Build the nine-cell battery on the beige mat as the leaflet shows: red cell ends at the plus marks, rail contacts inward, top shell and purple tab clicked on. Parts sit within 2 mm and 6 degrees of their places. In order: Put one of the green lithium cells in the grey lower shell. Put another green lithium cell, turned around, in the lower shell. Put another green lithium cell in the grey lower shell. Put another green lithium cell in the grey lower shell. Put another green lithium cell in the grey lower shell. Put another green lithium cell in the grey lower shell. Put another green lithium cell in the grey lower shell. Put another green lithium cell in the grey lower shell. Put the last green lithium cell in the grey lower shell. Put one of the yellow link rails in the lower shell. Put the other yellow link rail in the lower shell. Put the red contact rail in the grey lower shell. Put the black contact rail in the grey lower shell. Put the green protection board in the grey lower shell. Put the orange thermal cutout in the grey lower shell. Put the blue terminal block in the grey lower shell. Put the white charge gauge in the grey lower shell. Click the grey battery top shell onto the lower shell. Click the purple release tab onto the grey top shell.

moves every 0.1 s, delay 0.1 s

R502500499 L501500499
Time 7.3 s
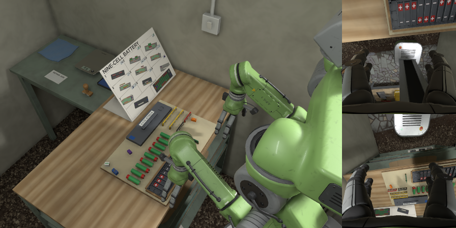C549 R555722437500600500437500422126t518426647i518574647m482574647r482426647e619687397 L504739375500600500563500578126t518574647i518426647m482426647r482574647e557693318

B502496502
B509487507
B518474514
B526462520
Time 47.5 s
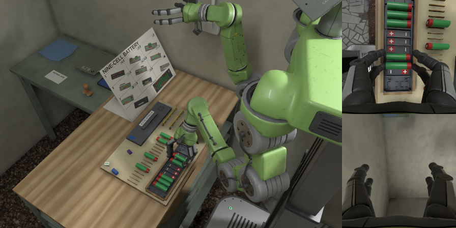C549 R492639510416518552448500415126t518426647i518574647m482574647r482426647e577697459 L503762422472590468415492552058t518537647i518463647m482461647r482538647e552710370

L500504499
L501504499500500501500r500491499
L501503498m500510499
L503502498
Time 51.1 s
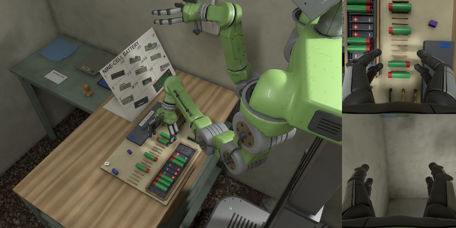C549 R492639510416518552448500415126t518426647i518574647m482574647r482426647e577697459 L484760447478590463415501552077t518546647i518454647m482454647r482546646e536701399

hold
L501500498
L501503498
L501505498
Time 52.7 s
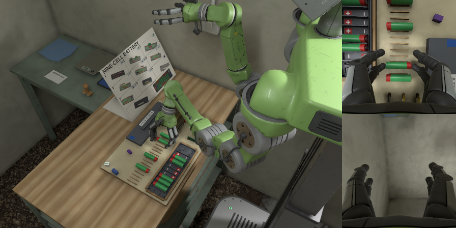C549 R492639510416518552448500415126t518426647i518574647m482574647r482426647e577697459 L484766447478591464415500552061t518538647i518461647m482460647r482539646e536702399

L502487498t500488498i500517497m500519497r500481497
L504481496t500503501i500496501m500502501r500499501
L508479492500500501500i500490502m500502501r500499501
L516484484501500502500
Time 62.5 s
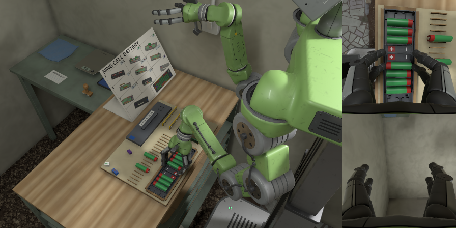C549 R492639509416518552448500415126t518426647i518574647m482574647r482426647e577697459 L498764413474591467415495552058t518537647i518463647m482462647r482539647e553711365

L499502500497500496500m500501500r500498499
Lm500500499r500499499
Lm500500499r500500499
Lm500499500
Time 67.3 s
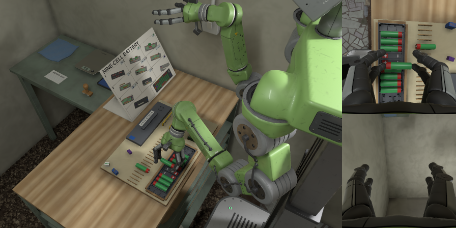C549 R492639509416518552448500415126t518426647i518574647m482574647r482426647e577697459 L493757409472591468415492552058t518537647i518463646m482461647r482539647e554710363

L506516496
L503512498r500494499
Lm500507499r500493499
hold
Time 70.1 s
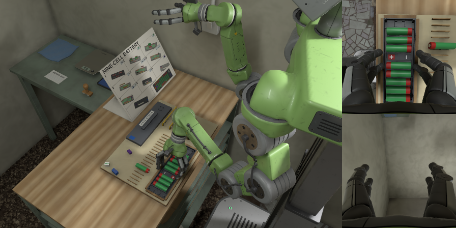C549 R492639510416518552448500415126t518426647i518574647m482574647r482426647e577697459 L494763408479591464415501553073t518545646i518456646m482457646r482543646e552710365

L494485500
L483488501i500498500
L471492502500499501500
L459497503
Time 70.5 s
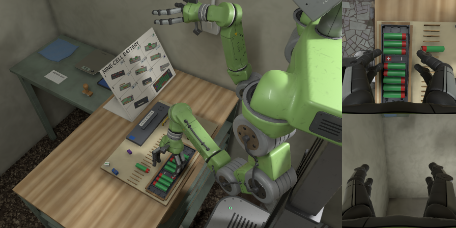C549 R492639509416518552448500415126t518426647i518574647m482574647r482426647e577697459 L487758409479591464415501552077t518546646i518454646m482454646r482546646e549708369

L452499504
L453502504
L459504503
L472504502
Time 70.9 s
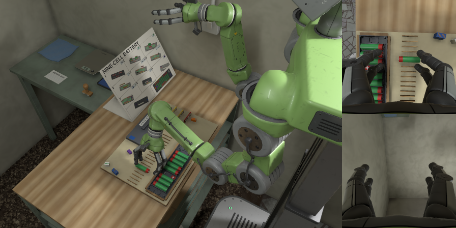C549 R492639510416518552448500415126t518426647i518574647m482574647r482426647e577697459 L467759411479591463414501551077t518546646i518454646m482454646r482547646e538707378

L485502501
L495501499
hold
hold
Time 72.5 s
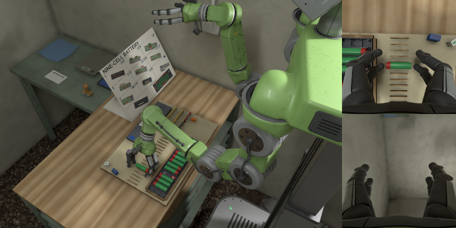C549 R492639510416518552448500415126t518426647i518574647m482574647r482426647e577697459 L463765412477590464415500553069t518542646i518457646m482459646r482542646e535708379

Lt500495500i500505500m500504500r500495500
Lt500498500m500504500
Lt500494499i500510499m500511499r500490499
Lt500490499i500516498m500518498r500483498
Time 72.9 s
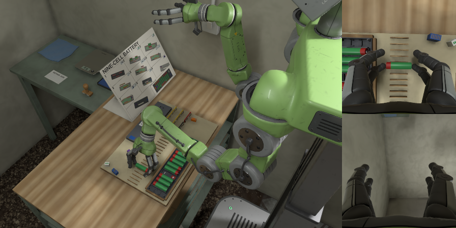C549 R492639510416518552448500415126t518426647i518574647m482574647r482426647e577697459 L463765412477590464415499553059t518538646i518463646m482461646r482539646e535708379

L502494499t500487498i500518497m500521496r500479497
L502487499t500503501i500495501m500501500r500498500
L505481498
L510480496m500501500r500498500
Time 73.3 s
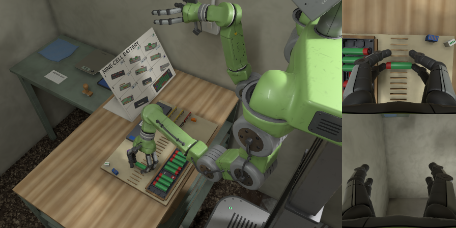C549 R492639510416518552448500415126t518426647i518574647m482574647r482426647e577697459 L463761411477591464415499553049t518534646i518469646m482461647r482539646e536708379

L521484493501500501500m500503500
L532491490501500502500r500497500
L542497487501500502500m500504500r500496500
L546500486501499503500
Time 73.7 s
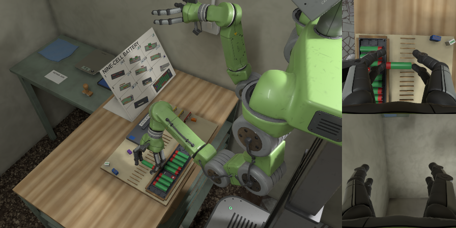C549 R492639510416518552448500415126t518426647i518574647m482574647r482426647e577697459 L475756408475591466415496553058t518537647i518463647m482461647r482539647e545709371

L545502487502499503500m500505500r500495500
L538505489
L526511492501500501500m500506500r500495500
L515517495r500494500
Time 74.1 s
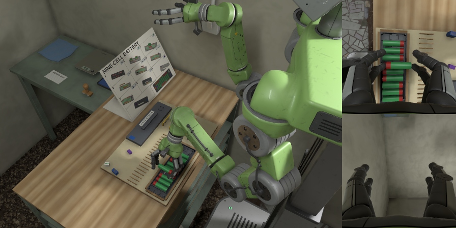C549 R492639509416518552448500415126t518426647i518574647m482574647r482426647e577697459 L490758404471590468415491552058t518537647i518463647m482461647r482539647e555710360

L507516498
L503511500m500506499
Lm500507499r500493500
L501502499
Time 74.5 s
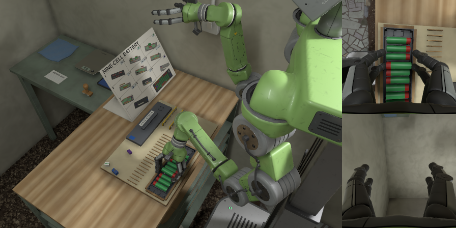C549 R492639510416518552448500415126t518426647i518574647m482574647r482426647e577697459 L491762404471590468415492552058t518537647i518463647m482461647r482539647e556712359

Lm500507499r500493499
Lr500492499
Lm500508499
L501501500
L501503500r500492498
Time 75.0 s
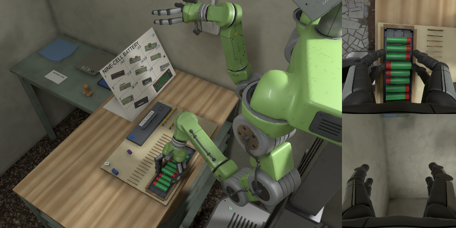C549 R492639509416518552448500415126t518426647i518574647m482574647r482426647e577697459 L491762404472590468415492552058t518537647i518463647m482461647r482539647e556712359

L501503500m500509499r500491498
L502503499
L503502498
L503502498
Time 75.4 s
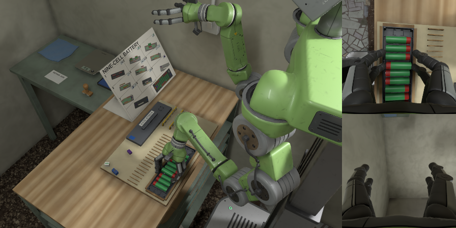C549 R492639510416518552448500415126t518426647i518574647m482574647r482426647e577697459 L491764404472590468415492552058t518537647i518463647m482461647r482538647e556712359

L502501499499500498500m500510499r500491499
L501502500498500497500t500503500i500497500m500507499r500494499
L500502500497500496500t500507500i500493500m500502499r500498499
L499502500497500495500i500493500m500501499r500499500
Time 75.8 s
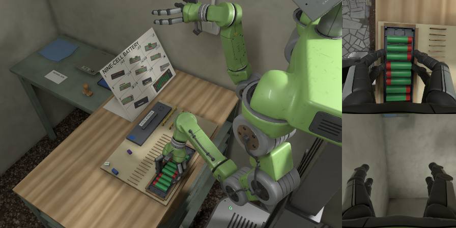C549 R492639509416518552448500415126t518426647i518574647m482574647r482426647e577697459 L492764404474591466415495552060t518538647i518462647m482462647r482539646e555712361

Lm500500499r500500499
Lm500499499r500501500
Lm500499500
Lm500498500r500501500
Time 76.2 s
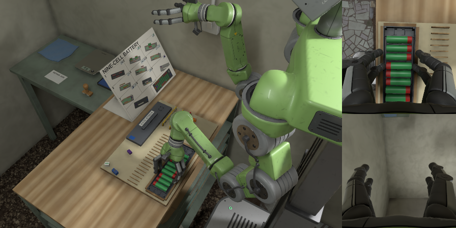C549 R492639510416518552448500415126t518426647i518574647m482574647r482426647e577697459 L491764404478591464415500552071t518544647i518456647m482460646r482540646e554711362

L502500499m500497501r500503501
L501496499m500497501
L501491500r500503500
L501486500m500498500
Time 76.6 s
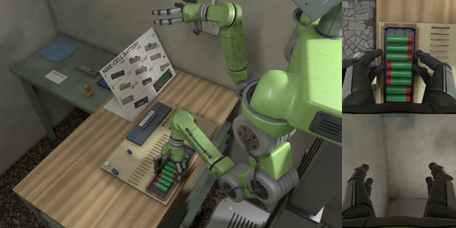C549 R492639509416518552448500415126t518426647i518574647m482574647r482426647e577697459 L491763404477591464415499552072t518544647i518456647m482457647r482543647e554711362

L502485499
L502491499
L501497499
hold
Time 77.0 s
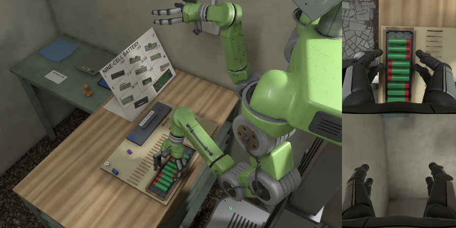C549 R492639509416518552448500415126t518426647i518574647m482574647r482426647e577697459 L492758404478591465415499552072t518544647i518456647m482456647r482544646e553709363

hold
hold
Lt500505501i500495501m500496501r500504501
Lt500514502i500486502m500486502r500514502
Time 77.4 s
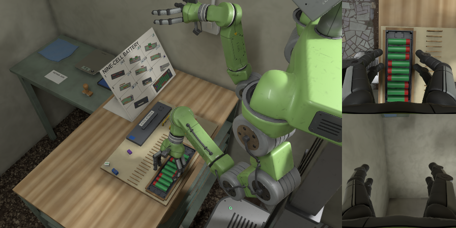C549 R492639510416518552448500415126t518426647i518574647m482574647r482426647e577697459 L491758404478591464415500552073t518545647i518456647m482455647r482544646e553709363

Lt500524501i500476501m500476501r500523501
Lt500522500i500475499m500476499r500524500
Lt500516498m500483498r500518498
Lt500508498
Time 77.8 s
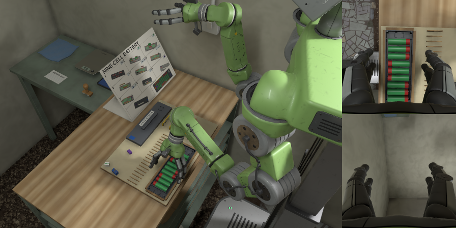C549 R492639509416518552448500415126t518426647i518574647m482574647r482426647e577697459 L491758404478591464415500552126t518570648i518429647m482429647r482571647e553709363

Li500497499
hold
Lt500495500i500502500m500502500r500497500
L502500501t500486500i500508500m500508500r500491500
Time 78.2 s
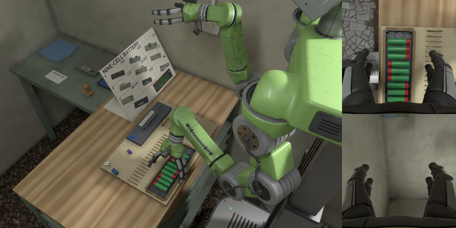C549 R492639510416518552448500415126t518426647i518574647m482574647r482426647e577697459 L491758404478591464415500552126t518573647i518427647m482427647r482573647e553709363

L503500504i500512500m500512500r500488500
L503499512502500499500t500490500i500511500m500511500r500489500
L504498520503501498500t500494500i500510500m500510500r500489500
L505497528504501497500t500496500i500511500m500511500r500489500
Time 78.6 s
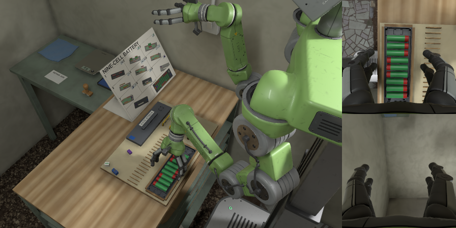C549 R492639509416518552448500415126t518426647i518574647m482574647r482426647e577697459 L492758409479592466415500553102t518558647i518440647m482440647r482559647e552709365

L506497534505500497500t500496500i500511500m500511500r500489500
L507497538506500497500t500495500i500511500m500510500r500489500
L507498539506500497500t500493500i500511497m500511497r500489496
L507498539506500496500t500492500i500511493m500511493r500488492
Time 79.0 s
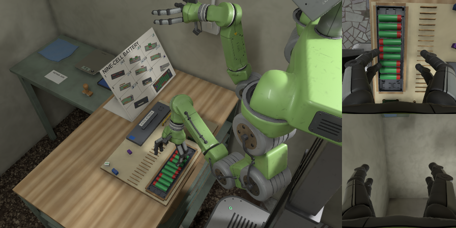C549 R492639510416518552447500415126t518426647i518574647m482574647r482426647e577697459 L494757425483595473415500553083t518552647i518453647m482453647r482546646e547708374

L507499538506500496500t500492500i500512488m500512488r500488486
L507500538506500497500t500492496i500512486m500512486r500488487
L506501538506500497500t500492493i500511490m500511490r500490491
L506502539507500497500t500492490i500510495m500511495r500490497
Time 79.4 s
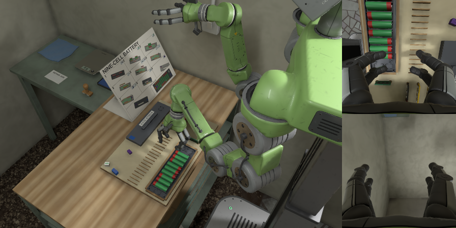C549 R492639510416518552447500415126t518426647i518574647m482574647r482426647e577697459 L497757442488597480415500553056t518541643i518469632m482469632r482530632e543706385

L506503538507500496500t500489487i500509498m500510498r500490499
L507504538506500496500t500489491i500512500m500512500r500488500
L507504538506500497500t500491494i500511500m500507500r500495500
L506505538507500497500t500493498i500505500m500505500r500495500
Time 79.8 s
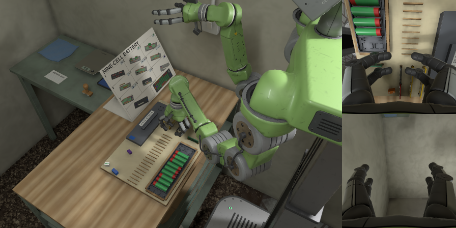C549 R492639510416518552447500415126t518426647i518574647m482574647r482426647e577697459 L499758459493599487415501552032t518529631i518481631m482481631r482519631e539704396

L506506537507500497500t500493499i500504500m500504500r500496500
L506507537507500497500t500490500
L506507535507500497500t500499500i500503499m500503499r500498499
L505507529506500497500t500497498i500507497m500507497r500493497
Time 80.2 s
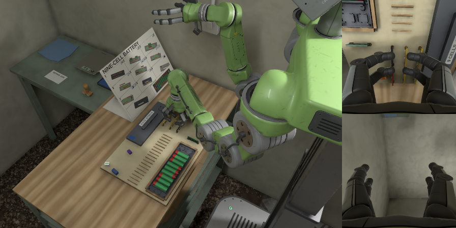C549 R492639510416518552447500415126t518426647i518574647m482574647r482426647e577697459 L502761476497600495415500552019t518520631i518485631m482485631r482515631e536700406

L505506523505500498500t500497500i500500499m500501500r500499500
L504504514t500497499i500501499m500502499r500498499
L502502505503500500500t500494499i500504498m500504498r500496498
L501500500502500500500t500499501i500498501m500498501r500502501
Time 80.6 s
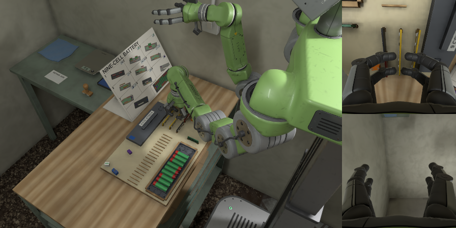C549 R492639510416518552447500415126t518426647i518574647m482574647r482426647e577697459 L503763484500600499415500552014t518517630i518488629m482488629r482512629e535697411

Lt500498501
hold
hold
hold
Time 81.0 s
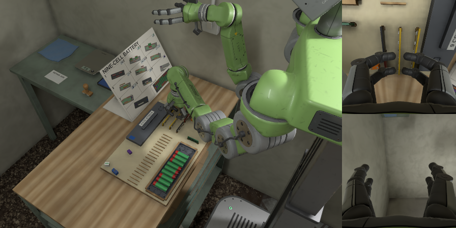C549 R492639510416518552448500415126t518426647i518574647m482574647r482426647e577697459 L503763484500600500415500552014t518515631i518485630m482486631r482514631e535698410

hold
L500503497
L500506497
L500509496
L501511496
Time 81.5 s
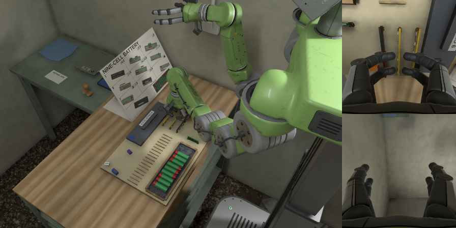C549 R492639510416518552448500415126t518426647i518574647m482574647r482426647e577697459 L503766483500600500415500552014t518515631i518485630m482485631r482514631e535698411

L501510497
L501507497t500497500i500502500m500503500r500497500
L501505497t500494500i500505500m500505500r500495500
L501503497m500505500r500495500
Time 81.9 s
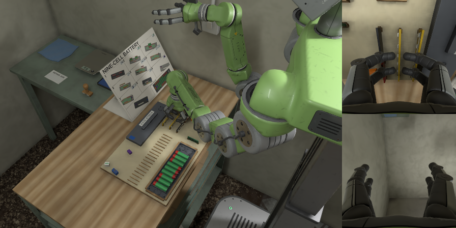C549 R492639510416518552448500415126t518426647i518574647m482574647r482426647e577697459 L502769483500600500415500552010t518513631i518487630m482487631r482512631e535698411

Lt500496500i500505500m500505500r500495500
Lt500497500i500505500m500505500r500495500
Lt500497500i500505500m500505500r500495500
Lt500496500i500505500m500504500r500496500
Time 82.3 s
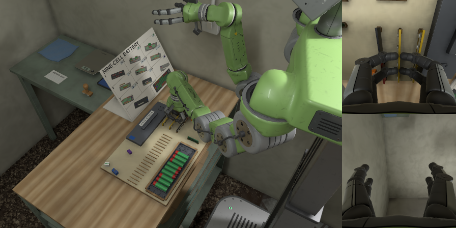C549 R492639510416518552448500415126t518426647i518574647m482574647r482426647e577697459 L502770483500600500415500552000t518508631i518492631m482493631r482508631e535698411

Lt500501500i500501500m500501499r500499499
Lt500499498i500503497m500504497r500495497
L501497497t500497497i500506495m500507495r500492495
L501492497t500495496i500508494m500509494r500490494
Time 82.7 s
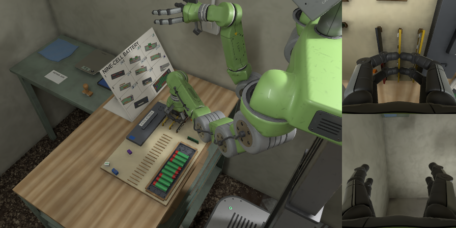C549 R492639510416518552448500415126t518426647i518574647m482574647r482426647e577697459 L502769483500600500415500552000t518508630i518493630m482493631r482508631e535698410

L501485498t500496497i500508495
L501481498
L500482495
L499485490
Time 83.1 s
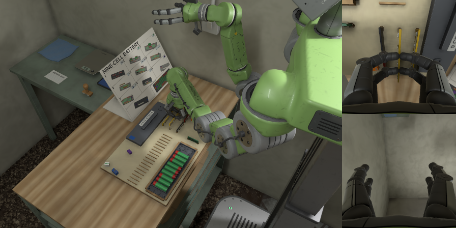C549 R492639510416518552448500415126t518426647i518574647m482574647r482426647e577697459 L502763483500600500415499552000t518508630i518493630m482493631r482508631e535698410

L496488480
L494493469
L490495457
L488494449
